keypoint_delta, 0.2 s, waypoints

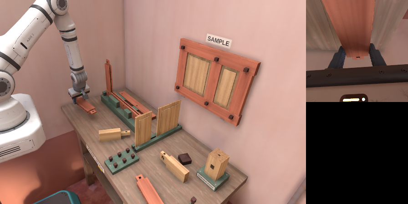R -429 658 1056, -24 90 36, -73 8 -68, 50. Base. Camera 1503, 3 52 85, 100 -5 0

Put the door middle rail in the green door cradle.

R510452496512502493536512499 B500500500
